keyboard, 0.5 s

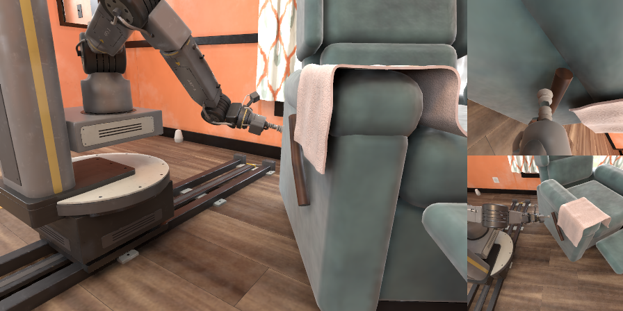R 140 167 815, 95 26 -15, 17 -88 -44, 40. Base. Camera 571, 0 29 96, 100 -1 0

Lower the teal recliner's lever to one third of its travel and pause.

> a4 r9 s43
